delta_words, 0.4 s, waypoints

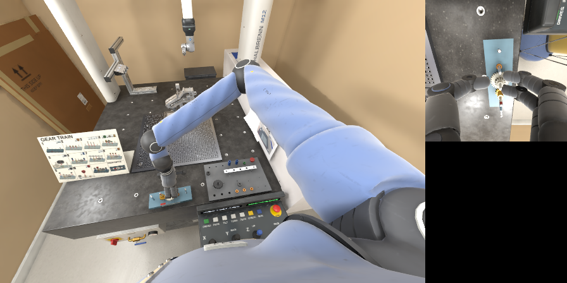R -209 775 346, 0 100 0, 11 0 -99, 22, tips 0 -23 159, 15 21 160, -15 22 160. Base. Camera 872, 0 75 66, 100 0 0

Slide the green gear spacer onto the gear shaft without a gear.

R right 84 down 6 away 43 cw 26 tipright 1 open 1t500500499i500500500m500500500 B500500500
